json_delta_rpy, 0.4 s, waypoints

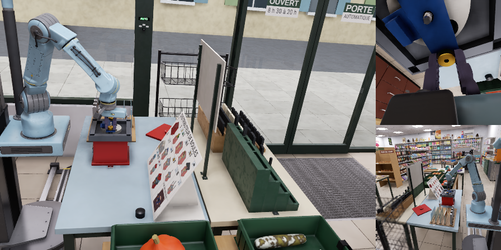R 402 -235 984, 0 0 -100, 97 -22 0, 22. Base. Camera 433 -1578 1625, 22 88 -42, 98 -20 9

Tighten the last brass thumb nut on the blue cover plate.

{"arm": {"position": {"x": 0.8, "y": 5.0, "z": 0.0}, "rotation": {"roll": 0.0, "pitch": 0.0, "yaw": -23.1}, "grip": 0.01}, "base": {"forward": 0.0, "left": -0.1, "turn_left": 0.0}}
